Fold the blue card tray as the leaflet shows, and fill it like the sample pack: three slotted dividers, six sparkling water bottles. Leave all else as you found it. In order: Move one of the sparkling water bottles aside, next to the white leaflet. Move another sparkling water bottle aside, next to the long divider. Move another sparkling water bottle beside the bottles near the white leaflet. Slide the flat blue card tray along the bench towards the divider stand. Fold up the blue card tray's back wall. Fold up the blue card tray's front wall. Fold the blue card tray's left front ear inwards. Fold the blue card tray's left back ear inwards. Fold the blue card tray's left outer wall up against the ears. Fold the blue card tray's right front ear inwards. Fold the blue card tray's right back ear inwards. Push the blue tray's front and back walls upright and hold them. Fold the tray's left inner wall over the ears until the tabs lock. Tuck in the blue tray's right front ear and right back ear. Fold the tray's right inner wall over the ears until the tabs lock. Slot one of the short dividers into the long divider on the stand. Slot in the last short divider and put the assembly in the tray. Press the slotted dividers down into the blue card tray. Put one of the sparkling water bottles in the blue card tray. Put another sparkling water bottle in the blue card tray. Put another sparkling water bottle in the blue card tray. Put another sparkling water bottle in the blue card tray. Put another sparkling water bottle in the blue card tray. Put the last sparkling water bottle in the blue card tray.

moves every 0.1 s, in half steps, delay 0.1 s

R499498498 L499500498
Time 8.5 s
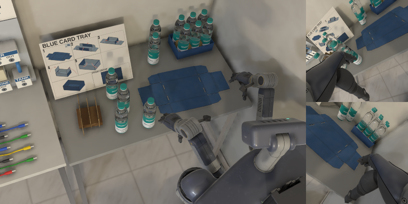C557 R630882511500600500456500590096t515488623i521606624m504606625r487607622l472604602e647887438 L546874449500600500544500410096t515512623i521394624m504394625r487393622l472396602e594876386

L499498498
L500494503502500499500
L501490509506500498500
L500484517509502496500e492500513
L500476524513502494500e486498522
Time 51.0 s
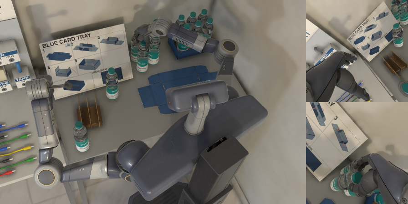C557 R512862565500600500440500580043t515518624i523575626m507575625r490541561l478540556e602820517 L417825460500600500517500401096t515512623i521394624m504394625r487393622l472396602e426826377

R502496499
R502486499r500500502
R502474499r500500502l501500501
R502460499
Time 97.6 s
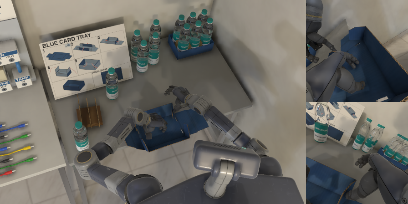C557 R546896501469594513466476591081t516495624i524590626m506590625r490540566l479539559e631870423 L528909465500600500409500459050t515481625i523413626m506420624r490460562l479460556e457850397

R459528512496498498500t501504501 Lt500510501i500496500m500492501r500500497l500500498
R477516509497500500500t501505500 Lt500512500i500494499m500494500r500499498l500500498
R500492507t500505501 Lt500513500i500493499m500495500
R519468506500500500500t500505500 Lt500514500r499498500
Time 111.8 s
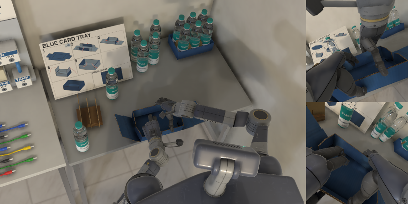C557 R538900479489599490461505592096t515464606i521630607m504631608r488631604l469625584e631841440 L528898466510584553532548418073t514497624i524409626m506410625r490460566l478461559e484890357

R498504497t500507506i500497502m500499500r500495505l501497504
R497502500t499502500i500495503r500499501l500502498
R498504501i500498502l500501499
R498504501t499503501i500496503m500499500r501498501
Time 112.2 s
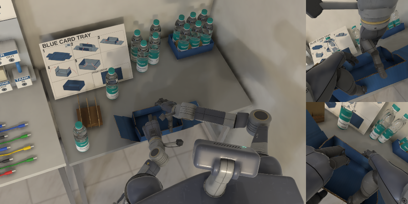C557 R538901479488599492461503592096t515467609i521628608m504628610r487626609l470622587e631842440 L528898466510584553532548418071t515495624i524409626m506410625r490460566l478461559e484890357

R498502501r501498501l500499501 Lt501497500
R498502501l500499501 Lt501498500
R498502501503498500500r500499500l500499501
Rr499498501l500499501 Lt501500500
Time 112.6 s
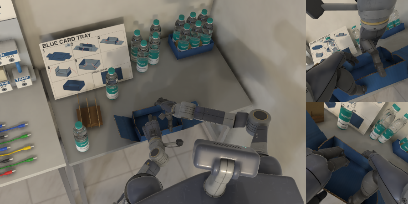C557 R538901480488599492461503592096t515467609i521627609m504627610r488625610l471619590e631842440 L528898466510584553532548418070t516494624i524409626m506410625r490460566l478461559e484890357

Ri501498501
Lt500501500
Ri501499501 Lt499502500
Rt499503502 L499498496t499502500
L501494484502504499500t499502500
L503490473500506500500
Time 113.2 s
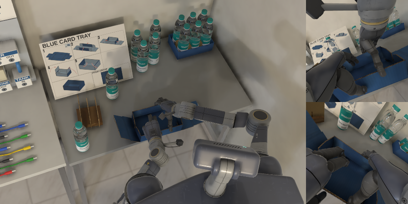C557 R538901480488599492461503592096t515467609i521627610m504627610r487623611l471618591e631842440 L528898466510584553532548418071t516496624i524409626m506410625r490460566l478461559e484890357

L501492480500504500500e502502482
Rt499502502 Le532512473
L500500497e546514472
Le546512475
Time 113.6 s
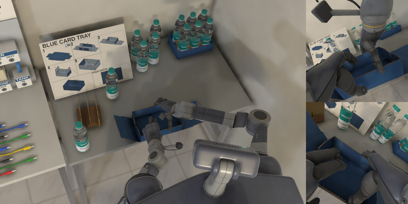C557 R538901480488599492461503592096t515467609i521627610m504627610r487623611l471618591e631842440 L528897462513584554530548418072t515497624i524409626m506410625r490460566l478461559e484891352

Ri501498501m500499501l500499501 Le542510480
Le536508485
L500496493500502500500t500495500i500503500m500505500e518504487
L499486471500510503500t500488500i500510500m500512500e464490491
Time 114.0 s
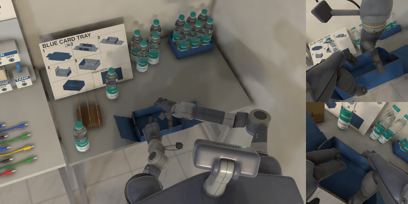C557 R538901480488599492460502592096t515466609i521626610m504626611r487623611l471618592e631842440 L528897462512584553530548418072t515497624i524409626m506410625r490460566l478461559e493893347

L495478452496520505500i500510500m500512500
L486480456491526509500t500489500i500510500m500512500
L480482468488530511500t500490500i500511500m500511500
R498504504501498502500 L478482476488530511500t500491500i500511500m500505500
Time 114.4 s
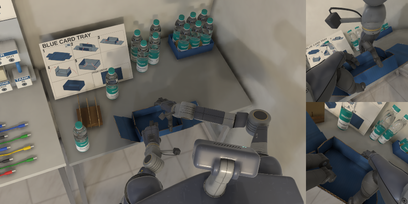C557 R537901480488599492460502592096t515466609i522626610m504626611r487623611l471618592e631842440 L527894454516586549517546413049t515485625i524420626m506423625r490460566l478461559e480889346

R494504509501496502500 L479482481489530512500t500497500i500507500m500504500
R492502513502492499500 L477484482489532512500t500497500
R490502517502488499500i500498502l500501499 L476484480489532512500t500497499i500503499m500503499
R490502517501486502500 L477484482489530512500t500491498i500505499m500505499r500500498l501500498
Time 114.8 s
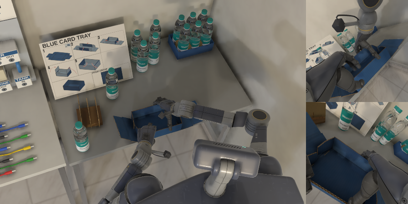C557 R537901481488599492458503591096t515466609i522626610m504626611r487623611l471617593e630841441 L523891450517591538494540408033t515478625i524430626m506430625r490460566l478461559e462878349

R493502517501484502500 L479484481488530511500t500499500i500500499m500500501r500500501l501500500
R494502516503484500500r500499501 L479484481488530511500m500499501r500500501
R496502515503484500500t500503502 L479486481489530512500i500497501r500500501
R495502513501482502500e494496502 L479486481489530512500i500499501
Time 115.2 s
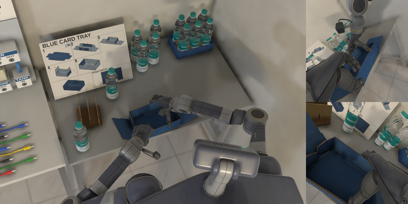C557 R534901485490599490447503585096t515466609i522627610m504626611r487623611l471618592e628840441 L517887445516596525466529411027t515474624i524432625m506432626r490460566l479461559e444858354

R495502513501482502500i500498501r500498501e492496503 L479484481488530511500
R496502512503484500500e490502502 L479484481486530512500
R496502512503484500500e491502501 L479484481488530514500
R495502513501482502500r501499501 L476484480489530512500
